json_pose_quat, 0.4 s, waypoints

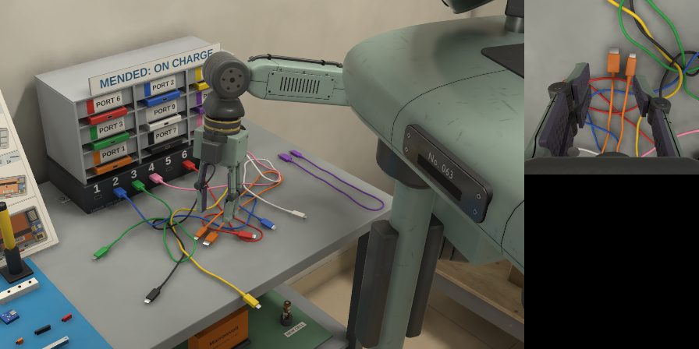R 560 228 68, -13 12 -98, 67 74 0, 46. Base. Camera -392 490 737, 80 -29 -52, -33 -94 2
{"arm": {"position": [0.560, 0.228, 0.068], "rotation": [0.082, -0.358, -0.930, -0.033], "gripper": 0.046}, "base": [0.000, 0.000, 0.000]}

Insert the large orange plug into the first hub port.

{"arm": {"position": [0.550, 0.236, 0.059], "rotation": [0.074, -0.360, -0.930, -0.030], "gripper": 0.022}}
